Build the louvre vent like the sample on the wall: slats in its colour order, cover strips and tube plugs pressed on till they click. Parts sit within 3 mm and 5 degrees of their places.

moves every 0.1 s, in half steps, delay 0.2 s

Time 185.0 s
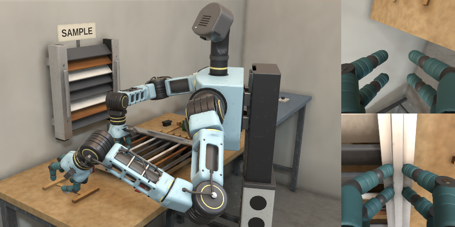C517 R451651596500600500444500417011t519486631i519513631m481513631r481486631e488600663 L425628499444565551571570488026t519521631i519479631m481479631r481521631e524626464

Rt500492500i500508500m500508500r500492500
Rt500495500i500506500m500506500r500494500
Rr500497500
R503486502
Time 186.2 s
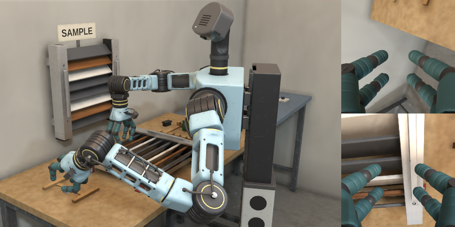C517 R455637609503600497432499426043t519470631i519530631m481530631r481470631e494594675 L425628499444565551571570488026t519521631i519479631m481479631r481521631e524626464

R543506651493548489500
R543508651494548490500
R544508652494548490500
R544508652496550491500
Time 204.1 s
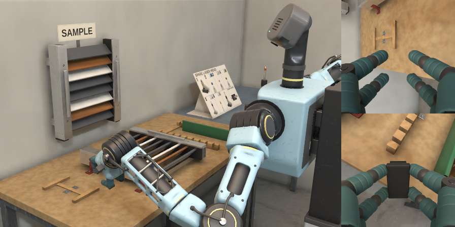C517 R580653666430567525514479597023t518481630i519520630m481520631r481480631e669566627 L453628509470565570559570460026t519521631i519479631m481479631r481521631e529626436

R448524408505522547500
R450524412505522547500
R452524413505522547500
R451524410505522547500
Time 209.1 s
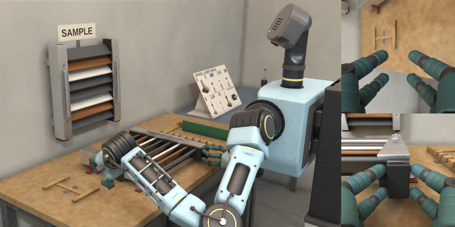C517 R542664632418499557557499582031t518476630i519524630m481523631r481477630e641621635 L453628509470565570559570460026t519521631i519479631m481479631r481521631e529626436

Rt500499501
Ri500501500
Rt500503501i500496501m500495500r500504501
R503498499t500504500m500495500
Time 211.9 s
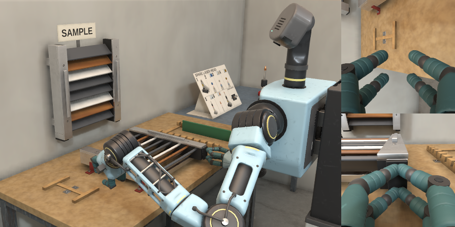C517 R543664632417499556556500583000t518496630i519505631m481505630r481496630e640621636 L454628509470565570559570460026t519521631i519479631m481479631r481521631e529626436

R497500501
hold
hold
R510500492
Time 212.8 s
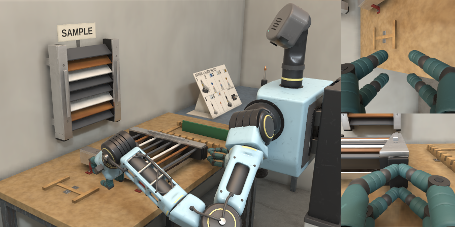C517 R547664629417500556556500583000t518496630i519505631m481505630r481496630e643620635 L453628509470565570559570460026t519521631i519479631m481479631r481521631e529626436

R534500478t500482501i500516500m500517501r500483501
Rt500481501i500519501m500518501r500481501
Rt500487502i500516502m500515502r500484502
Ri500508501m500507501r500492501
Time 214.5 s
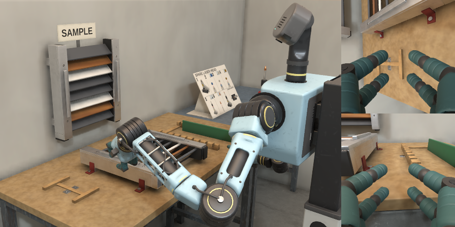C517 R575664651423500563563499577026t518479631i519521631m481521631r481479631e670619656 L463628546476565572556570455026t519521631i519479631m481479631r481521631e533626471

B513432466
B513430465
B513429465
B513430465
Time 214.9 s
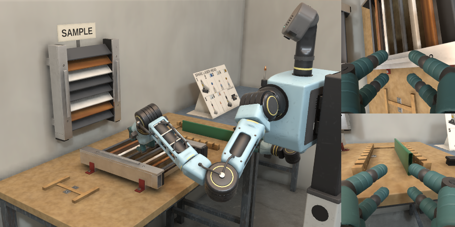C517 R600664680429500571571500571026t518479631i519521631m481521631r481479631e695619675 L479628586483565574551570450026t519521631i519479631m481479631r481521631e541626504

B514432466
B513434467
B512438470
B511443472
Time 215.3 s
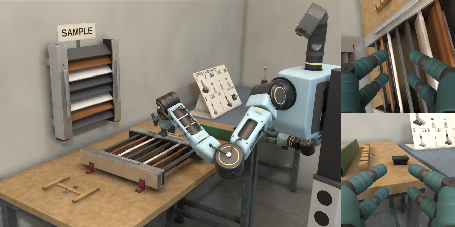C517 R629664706437500577577500563026t518479631i519521631m481521631r481479631e723619692 L498628626491565575545570445026t519521631i519479631m481479631r481521631e552626538

B510450475
B509456478
B508463482
B506471485
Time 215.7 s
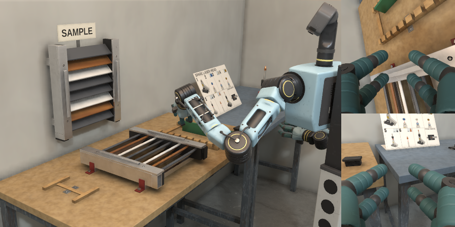C517 R654664726443500582582500557026t518479631i519521631m481521631r481479631e744619703 L517628656497565576541570441026t519521631i519479631m481479631r481521631e562626562

B504480489
B502488494
hold
hold
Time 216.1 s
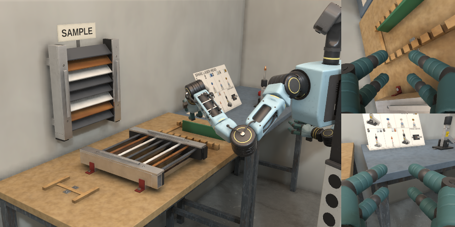C517 R666664734446500584584500554026t518479631i519521631m481521631r481479631e754619707 L527628670500565576538570440026t519521631i519479631m481479631r481521631e568626572

hold
hold
hold
hold
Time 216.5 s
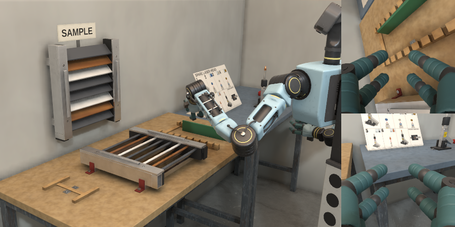C517 R666664734447500585585499553026t518479631i519521631m481521631r481479631e754619707 L527628669500565576539570440026t519521631i519479631m481479631r481521631e568626572

hold
hold
L523504521492496498500t500509500i500491500m500491500r500509500
L547510547483492497500
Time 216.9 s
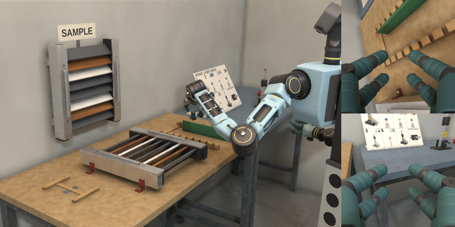C517 R666664734447500585585500553026t518479631i519521631m481521631r481479631e754619707 L527628669500565576538570440026t519521631i519479631m481479631r481521631e568626572

L573516574475490495500i500492500
L588522590469486493500
L596526597467484492500e417434569
L597528595465482493500e425458602
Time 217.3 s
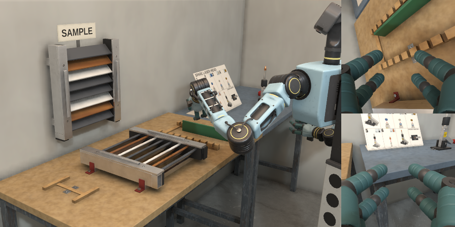C517 R666664734447500585585500553026t518479631i519521631m481521631r481479631e754619707 L534630677499572570542563435042t519530631i519471631m481471631r481529631e561620576

L597528595463482492500e448498641
L598526598463482492500
L600524602465484493500
L603522605465486493500
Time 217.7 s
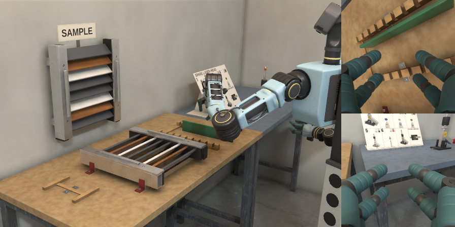C517 R666664734447500585585500553026t518479631i519521631m481521631r481479631e754619707 L549636692497584554551548429044t519530631i519470631m481470631r481529631e551617595

L603522605464486495500
L604522604464486495500
L604524604464484495500
L605524602465484493500e565472660
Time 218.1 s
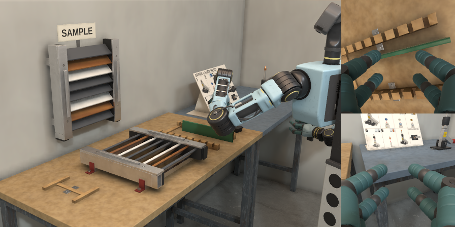C517 R666664734447500585585500553026t518479631i519521631m481521631r481479631e754619707 L564640708497593535559530425044t519530631i519470631m481470631r481529631e555622624

L602526603465484493500e571454650
L598526601467484492500
L587524592469486493500
L577520578474488494500
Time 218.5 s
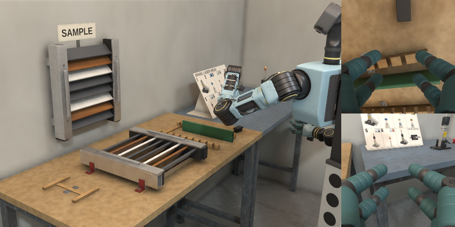C517 R666664734447500585585500553026t518479631i519521631m481521631r481479631e754619707 L580645724498599515567512427044t519530631i519470631m481470631r481529631e566616649

L554514551
L530508525492494498500
hold
hold
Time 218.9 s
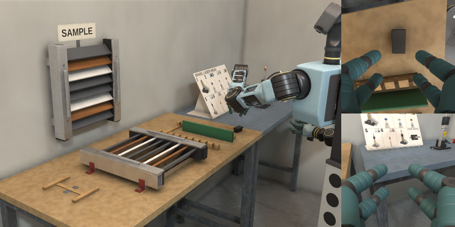C517 R667664734447500585585500553026t518479631i519521631m481521631r481479631e754619707 L592648736500600501571500430044t519530631i519470631m481470631r481529631e579609662

hold
hold
hold
hold
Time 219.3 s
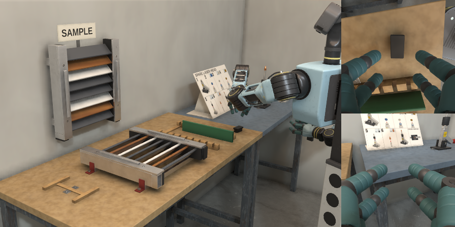C517 R666664734447500585585500553026t518479631i519521631m481521631r481479631e754619707 L593648736500600500572500431044t519530631i519470631m481470631r481529631e579609662

hold
L498500496
hold
L498500496
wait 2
L499520497
L499544497
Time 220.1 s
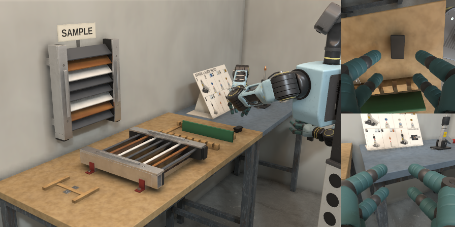C517 R667664734447500585585500553026t518479631i519521631m481521631r481479631e754619707 L592648736500600500572500431044t519530631i519470631m481470631r481529631e579609662

L499568497500502500500
L499580497
L499576497
L499568497
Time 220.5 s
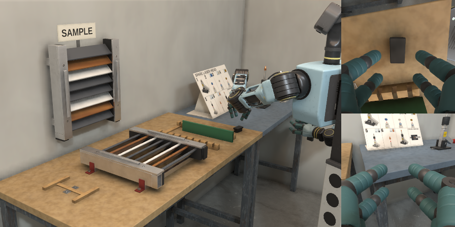C517 R666664734447500585585500553026t518479631i519521631m481521631r481479631e754619707 L592657736500600500572500430044t519530631i519470631m481470631r481529631e580612661

L499554497
L499542497
L499526497
hold
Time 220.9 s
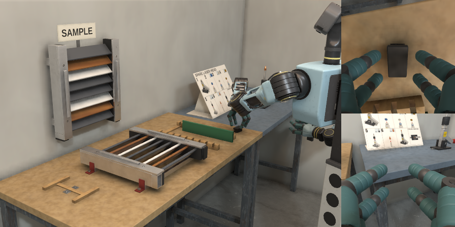C517 R667664734447500585585500553026t518479631i519521631m481521631r481479631e754619707 L592667736500600500572500430044t519530631i519470631m481470631r481529631e582616660

hold
Lt500495500i500505500m500505500r500494500
hold
Lt500494500i500505500m500505500r500494500
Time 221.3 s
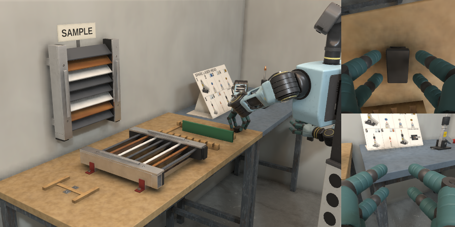C517 R667664734447500585585500553026t518479631i519521631m481521631r481479631e754619707 L592668736500600500572500430042t519529631i519471631m481471631r481529631e582616660

Lt500494500i500505500m500506500r500494500
Lt500494500i500505500m500506500r500494500
Lt500494500i500505500m500506500r500494500
Lt500497500i500502500m500501500r500499500
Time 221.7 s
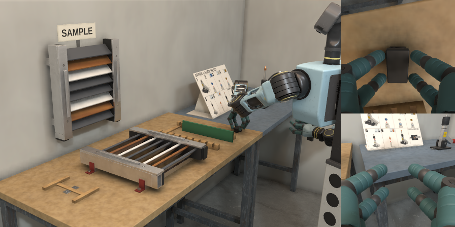C517 R666664734447500585585500553026t518479631i519521631m481521631r481479631e754619707 L592668736500600500572500430029t519522631i519477631m481477631r481522632e582616660

Lt500490496i500515495m500516494r500484494
Lt500481491i500529487m500530486r500470485
Lt500474487i500539478m500539477r500461477
Lt500476488
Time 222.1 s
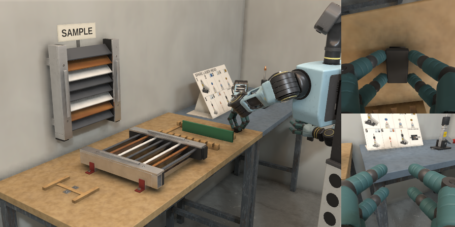C517 R666664734447500585585500553026t518479631i519521631m481521631r481479631e754619707 L592668736500600500572500430024t519519631i519478631m481479631r481519631e582616660

Lr500463479
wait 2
L499472497
L499440497
L499402497
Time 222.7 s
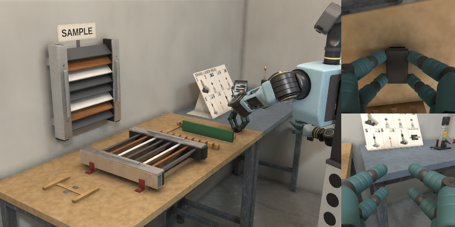C517 R666664734447500585585500553026t518479631i519521631m481521631r481479631e754619707 L592668736500600500572500430023t519518630i519479631m481479631r481519631e582616660

L499378495501500498500e479458511
L497370477502500492500e466462503
L495378457503498483500e444468481
L493412430506496471500e420490447
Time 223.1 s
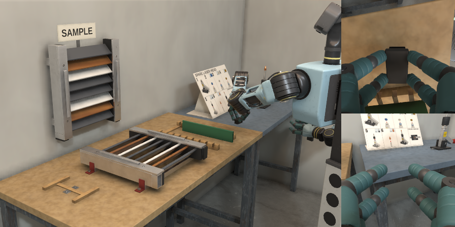C517 R667664734447500585585500553026t518479631i519521631m481521631r481479631e754619707 L592651736501600501572500430023t519518630i519479631m481479631r481518631e578611661

L490446408507496460500e406508419
L489474393507496453500e403520393
L489484386507496449500e409522379
L491490383507496449500e423528371
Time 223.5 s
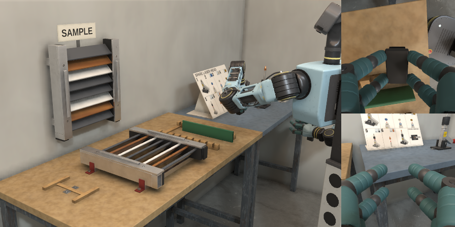C517 R666664734446500584584500554026t518479631i519521631m481521631r481479631e754619707 L591640724519598506572490431023t519518630i519479631m481479631r481518631e565611651

L491492383508494447500e441534365
L491492383510494448500
L488494383512492449500
L485496381514490450500
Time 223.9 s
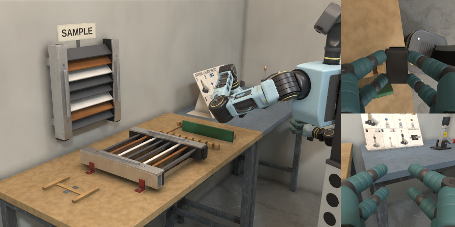C517 R666664734446500584584500554026t518479631i519521631m481521631r481479631e754619707 L590638707544589512569474433023t519518630i519479631m481479631r481518631e554616630

L483498380514486450500e493516333
L480500381514484453500e502502324
L478500380518482455500e511480321
L477502382518480457500e521458320
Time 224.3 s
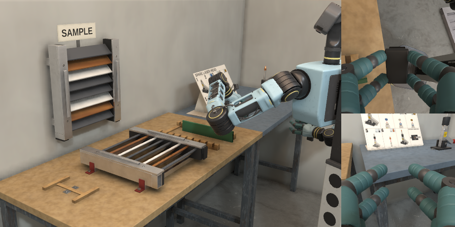C517 R666664734446500584584500554026t518479631i519521631m481521631r481479631e754619707 L588637689565573522565462435023t519518630i519479631m481479631r481518631e551620603

L477502386520478458500e544466333
L478504389521476461500e576498352
L473506389520472463500e610528370
L468508386519468467500
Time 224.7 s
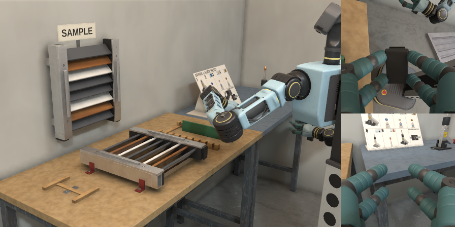C517 R666664734446500584584500554026t518479631i519521631m481521631r481479631e754619707 L584637672576553538563454437023t519518630i519479631m481479631r481518631e557616576

L466510382518466469500
L464512381519464472500
L462514380518462474500t500478490i500538478
L460514383519460476500
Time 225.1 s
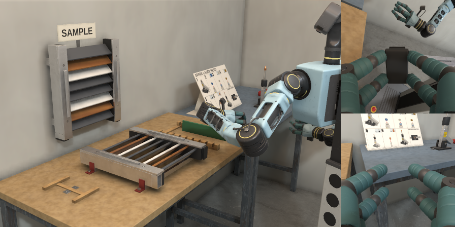C517 R666664734447500585585500553026t518479631i519521631m481521631r481479631e754619707 L579638655576534556565449443023t519518630i519479631m481479631r481518631e579622559

L461514386518456481500
L460516388517456482500
L459516389517454487500e615516494
L459518394516452489500e604518506
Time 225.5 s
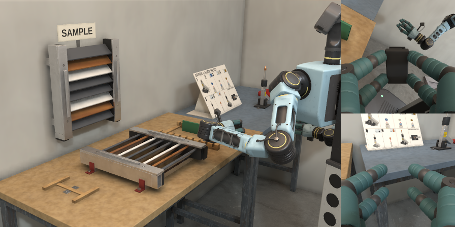C517 R666664734447500585585500553026t518479631i519521631m481521631r481479631e754619707 L572639638564519575571447453023t519518630i519479631m481479631r481519631e599624552

L458518396514450492500
L456520397511450493500
L454520398511450497500
L450520400510450499500
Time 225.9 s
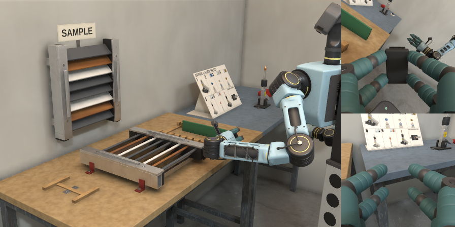C517 R666664734447500585585500553026t518479631i519521631m481521631r481479631e754619707 L565642622543509590578446469023t519518630i519479631m481479631r481519631e614626553

L449520402508450502500
L447522405506448506500e537518524
L446522407502448508500e531524530
L446524412501448510500
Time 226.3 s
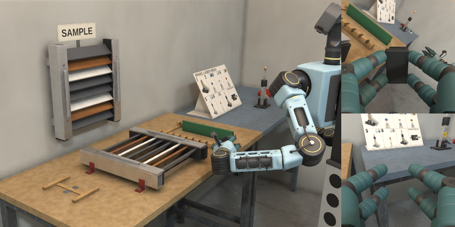C517 R666664734447500585585500553026t518479631i519521631m481521631r481479631e754619707 L556645607517505598585448488023t519518630i519479631m481479631r481519631e621627554

L446524414500448512500
L442526417497448512500
L441526419496448514500
L438528421494450518500
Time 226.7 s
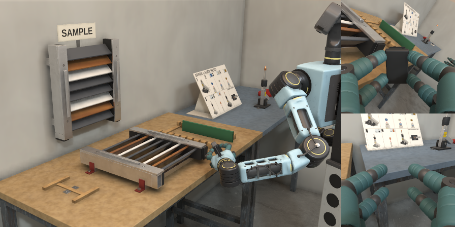C517 R666664734447500585585500553026t518479631i519521631m481521631r481479631e754619707 L547648593490505599588453511023t519518630i519479631m481479631r481519631e625630558

L437528423493450519500
L434530423490452520500
L433532425489452522500
L431534429487452522500
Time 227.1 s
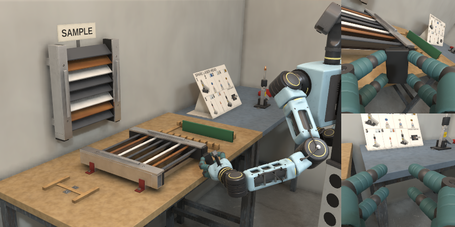C517 R666664734447500585585500553026t518479631i519521631m481521631r481479631e754619707 L536652581464505593586462535023t519518630i519479631m481479631r481519631e624632561

L429534432486454524500
L428534434484454523500
L427534435484456523500
L427536435483454525500
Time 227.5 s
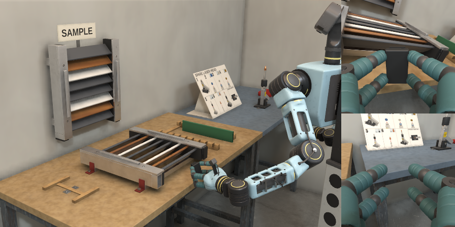C517 R666664734447500585585500553026t518479631i519521631m481521631r481479631e754619707 L525657571443505582579476557023t519518630i519479631m481479631r481519631e620636563

L427536438483456525500
L426534444484458523500
L425530458485462521500
L427522482489472514500
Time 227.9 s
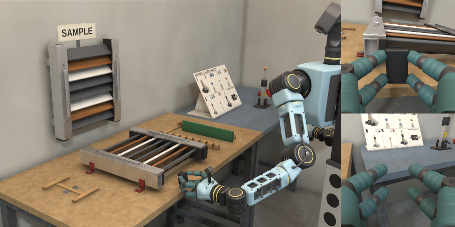C517 R666664734447500585585500553026t518479631i519521631m481521631r481479631e754619707 L513662561425502566566491575023t519518630i519479631m481479631r481519631e613639567

L435514503e463508511
L455508513e478504506
L475502511497496501500e490502501
Le499500502
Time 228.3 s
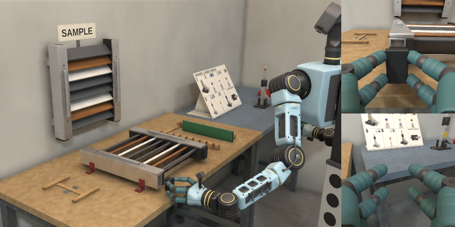C517 R666664734447500585585500553026t518479631i519521631m481521631r481479631e754619707 L502665559418499558558499582023t519518630i519479631m481479631r481519631e607641569

L499500502
hold
hold
hold
hold
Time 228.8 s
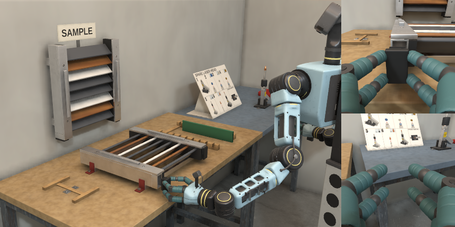C517 R666664734447500585585500553026t518479631i519521631m481521631r481479631e754619707 L501665560418500557557500582023t519518630i519479631m481479631r481519631e606641569

L502500501
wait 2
L493498512499498502500
L486496520499496502500
L481496524
L481496521
L481496517
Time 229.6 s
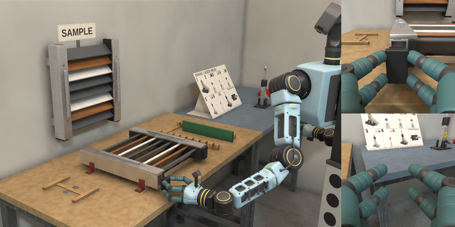C517 R666664734447500585585500553026t518479631i519521631m481521631r481479631e754619707 L500665562417499556556500583023t519518630i519479631m481479631r481519631e606642571

L480498514
L481500512
L479500515
hold
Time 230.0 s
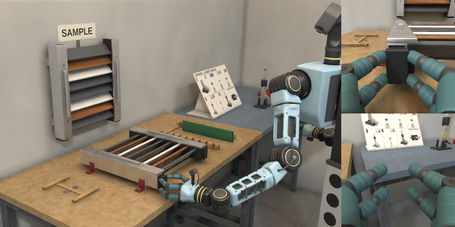C517 R667664734447500585585500553026t518479631i519521631m481521631r481479631e754619707 L497664564417499555555500583023t519518630i519479631m481479631r481519631e605642571

L487500511
hold
hold
hold
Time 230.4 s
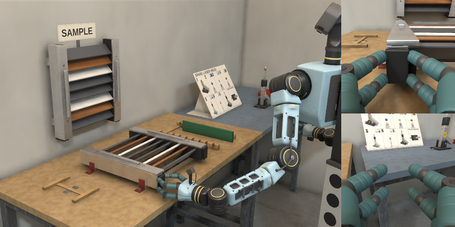C517 R667664734447500585585500553026t518479631i519521631m481521631r481479631e754619707 L495664565416499555555500584023t519518630i519479630m481479631r481519631e604643572

hold
Lt500489496i500521491m500521491r500480491
Lt500501500i500500501m500500501r500501500
Lt500502500i500498500m500498500r500502500
Lt500504500i500496500m500496500r500504500
hold
Lt500502500
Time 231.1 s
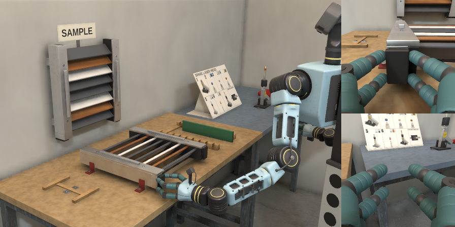C517 R667664734447500585585500553026t518479631i519521631m481521631r481479631e754619707 L495664565417499555555500583029t519521630i519476631m481476631r481521630e604643572

Li500500499m500500499
Li500501500m500501500r500504501
L502500501
L511498493r500505501
L520498486500500500500
L527496481501502498500r500502501
